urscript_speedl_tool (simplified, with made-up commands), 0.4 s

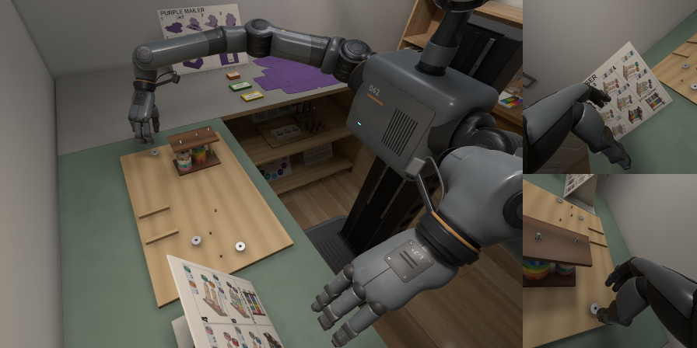R -327 555 713, 0 100 0, -14 1 -99, 43, tips 17 16 124, 26 76 125, 6 76 125, -13 40 66. L 158 391 151, 0 100 0, 90 0 44, 96, tips 17 13 122, 29 -106 123, 6 -107 125, -18 -107 121. Base. Camera 660, 4 71 70, 100 -5 0

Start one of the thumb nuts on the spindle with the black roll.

right: speedl(in_tool([-0.018, -0.003, 0.086, 0.01, 0.01, 0.13]), a=5)
right: rq_move(158)
right: set_thumb([0.000, 0.002, 0.000])
right: set_index([-0.001, -0.006, 0.000])
right: set_middle([0.000, -0.005, 0.000])
right: set_ring([0.000, 0.000, 0.000])
left: speedl(in_tool([0.000, 0.000, 0.000, 0.00, 0.00, 0.00]), a=5)
left: rq_move(0)
left: set_thumb([0.000, 0.000, 0.000])
left: set_index([0.000, 0.000, 0.000])
left: set_middle([0.000, 0.000, 0.000])
left: set_ring([0.000, 0.000, 0.000])
set_base([0.000, 0.000, 0.000])
